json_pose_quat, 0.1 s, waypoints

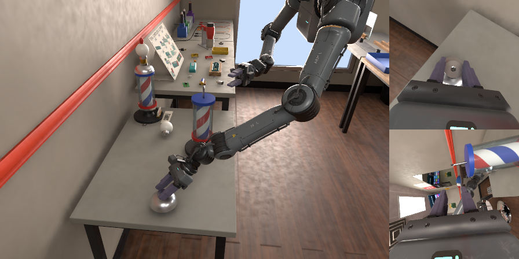R 362 61 330, 59 81 0, 0 0 -100, 34. L 597 519 76, 68 31 -66, 42 -91 0, 40. Base. Camera 402 1251 822, 9 -84 -54, -99 -11 0
{"right": {"position": [0.362, 0.061, 0.330], "rotation": [0.673, -0.672, 0.218, -0.219], "gripper": 0.034}, "left": {"position": [0.597, 0.519, 0.076], "rotation": [0.088, -0.890, -0.194, -0.404], "gripper": 0.040}, "base": [0.000, 0.000, 0.000]}

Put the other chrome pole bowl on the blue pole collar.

{"right": {"position": [0.363, 0.061, 0.329]}, "left": {"position": [0.579, 0.533, 0.131], "rotation": [0.086, -0.891, -0.188, -0.405], "gripper": 0.030}}
